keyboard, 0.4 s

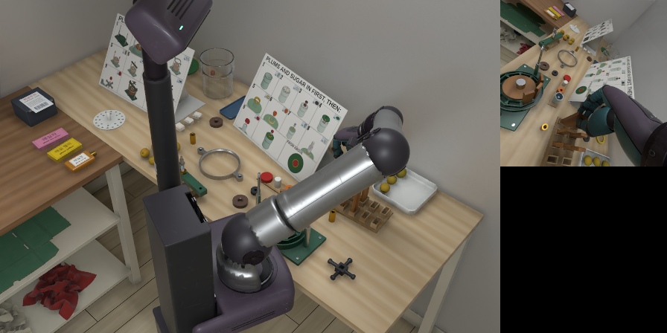R 287 1155 1266, 1 100 -1, -66 1 75, 6, tips 14 36 125, 21 58 125, 3 57 124, -10 40 66, -22 39 59. Base. Camera 1391, 1 68 73, 100 -1 0

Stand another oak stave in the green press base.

> a90 r6 s10 k1 e5 x6
